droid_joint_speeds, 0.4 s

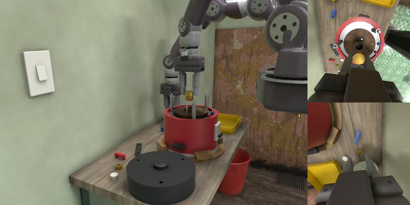R joints -5 54 23 67 0 35 -86, 539 -151 89, 0 0 -100, 100 0 0, 39. L joints -27 14 34 99 0 33 -62, 381 22 222, 0 -1 -100, -100 -2 0, 36. Torso joints 816. Base. Camera 59 804 402, 50 -83 -25, -86 -51 -3

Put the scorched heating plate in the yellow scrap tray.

[-0.24, -0.74, 0.07, 0.57, 0.00, 0.11, 0.24, 0.52, 0.63, -0.42, -0.02, 0.36, 0.00, 0.08, -0.64, 1.00, 0.000, 0.000, 0.000, 0.000]
